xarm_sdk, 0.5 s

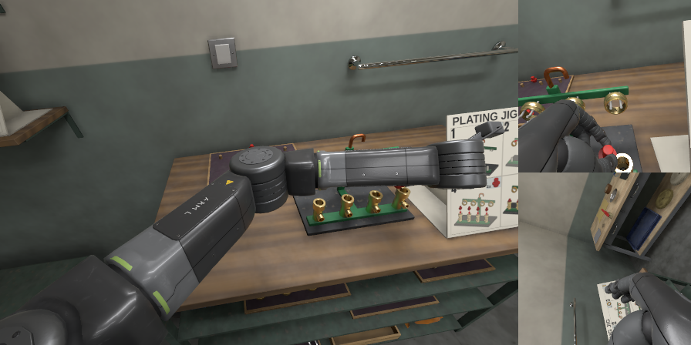R 410 -260 1338, 91 40 10, 40 -81 -43, 96, tips 15 -12 123, 21 106 124, 4 106 125, -13 107 122, -28 104 102. L 660 -10 945, 43 -21 -88, -54 -84 -7, 2, tips 15 -36 124, 16 -60 125, 7 -45 63, -10 -43 56, -22 -41 51. Base. Head 33 32. Camera 126 46 1317, 64 46 -61, 54 -84 -6
right.set_servo_cartesian([410.1, -260.0, 1338.0, -77.1, -63.8, -78.2])
right.set_gripper_position(850)
right.move_thumb(14.9, -12.0, 123.1)
right.move_index(21.1, 105.6, 124.2)
right.move_middle(3.9, 106.3, 125.3)
right.move_ring(-12.5, 106.7, 121.6)
right.move_little(-28.2, 104.4, 102.2)
left.set_servo_cartesian([660.0, -9.5, 945.0, -175.5, -28.5, -35.2])
left.set_gripper_position(14)
left.move_thumb(15.5, -36.0, 123.7)
left.move_index(15.8, -60.3, 125.0)
left.move_middle(6.6, -44.9, 63.0)
left.move_ring(-10.0, -43.4, 55.7)
left.move_little(-21.6, -41.3, 50.7)
base.move(0.0, 0.0, 0.0)
head.move(32.7, 32.4)

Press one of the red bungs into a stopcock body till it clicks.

right.set_servo_cartesian([410.3, -259.8, 1338.0, -77.0, -63.9, -78.3])
left.set_servo_cartesian([666.1, -20.3, 940.9, -175.0, -28.6, -35.5])
left.set_gripper_position(0)
left.move_thumb(16.1, -47.7, 119.9)
left.move_index(17.6, -48.4, 121.0)
left.move_middle(6.5, -44.5, 63.0)
left.move_ring(-10.4, -42.8, 55.8)
left.move_little(-21.2, -41.3, 50.7)
base.move(0.0, 0.1, 0.0)
head.move(32.6, 32.3)
